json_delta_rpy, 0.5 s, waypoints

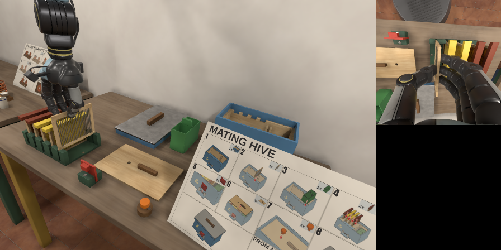R 410 -36 187, 3 8 -100, 37 93 9, 0, tips 0 -13 176, 30 10 177, 0 10 178, -30 10 178. Base. Camera -157 -458 514, 87 3 -49, 10 -99 11

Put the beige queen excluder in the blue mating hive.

{"arm": {"position": {"x": 17.9, "y": -60.3, "z": 62.9}, "rotation": {"roll": -5.4, "pitch": -1.7, "yaw": -1.3}, "thumb": {"thumb_x": 0.0, "thumb_y": 26.9, "thumb_z": -14.9}, "index": {"index_x": 0.0, "index_y": -13.7, "index_z": -6.1}, "middle": {"middle_x": 0.0, "middle_y": -14.7, "middle_z": -6.6}, "ring": {"ring_x": 0.0, "ring_y": -14.0, "ring_z": -6.1}}}
